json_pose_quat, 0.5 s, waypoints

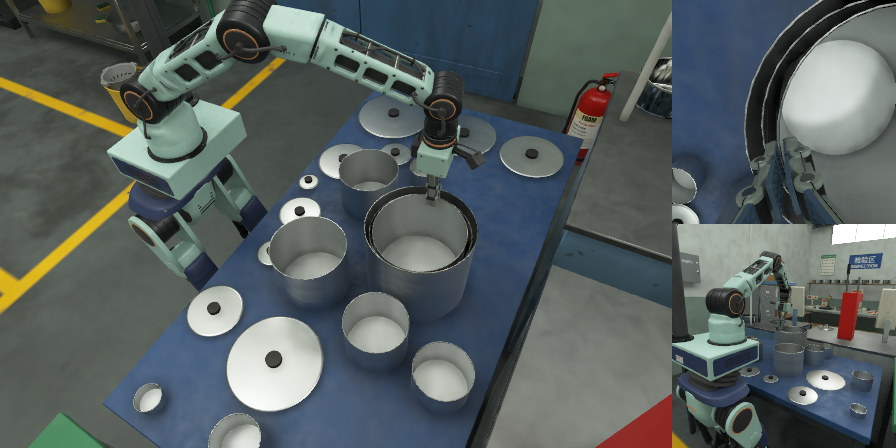R 642 162 214, -2 7 -100, 12 -99 -8, 4. Base. Camera 866 -507 971, -39 51 -77, 85 51 -9
{"arm": {"position": [0.642, 0.162, 0.214], "rotation": [0.038, -0.997, -0.061, 0.008], "gripper": 0.004}, "base": [0.000, 0.000, 0.000]}

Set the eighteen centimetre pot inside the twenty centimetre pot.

{"arm": {"rotation": [0.051, -0.997, -0.061, 0.008], "gripper": 0.019}}
